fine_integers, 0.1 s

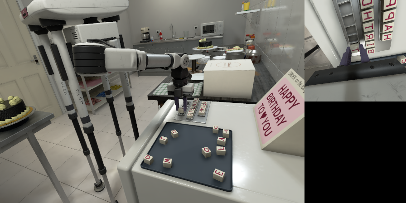R 576 141 42, 0 -1 -100, 93 36 -1, 25. Base. Camera 989 -406 409, -68 60 -42, 70 70 -12
57576,14125,4197,17724,25891,-150,2507,0,0,0

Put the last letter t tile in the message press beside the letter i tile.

57566,14131,3343,17726,25888,-141,1915,4,-1,0
